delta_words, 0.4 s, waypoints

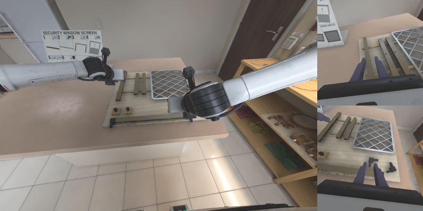R 86 338 333, -6 74 67, 100 0 9, 28. L -226 336 550, -1 65 76, 100 0 1, 36. Base. Head -5 45. Camera 1315, 0 71 71, 100 0 0

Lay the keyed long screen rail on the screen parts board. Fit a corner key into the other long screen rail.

R down 2 near 1 tipaway 0 L left 9 down 1 away 10 ccw 4 B500500500 E501500
